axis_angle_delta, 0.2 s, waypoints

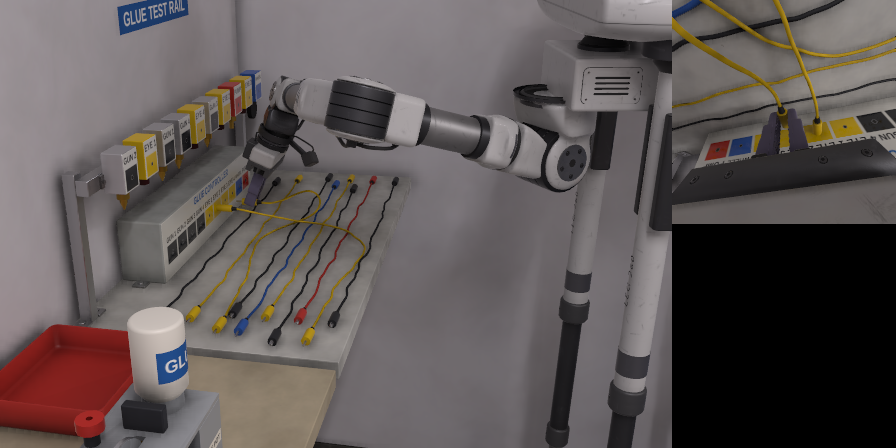R 763 -222 54, 36 -7 -93, 20 98 0, 12. Base. Camera 588 1285 573, 1 -93 -36, -100 0 -1

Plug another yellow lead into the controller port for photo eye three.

position: 1.2 -0.3 0.0; rotation: 0.07 -1.00 0.00 0.5; gripper: 0.0
base: 0.0 0.0 0.0
